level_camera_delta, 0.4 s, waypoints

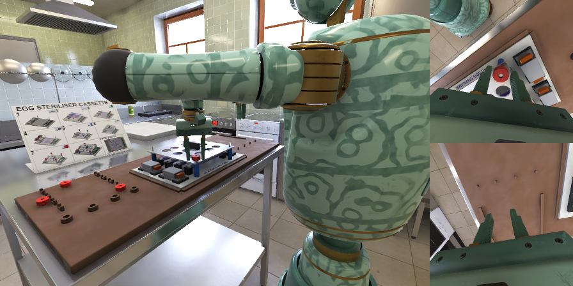R 135 159 1114, 0 100 0, -60 0 -80, 34. L -68 219 659, 0 100 0, -100 0 -9, 37. Base. Camera 323, -1 26 97, 100 3 0

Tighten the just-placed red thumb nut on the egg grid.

R500500500 L501500500500611500483
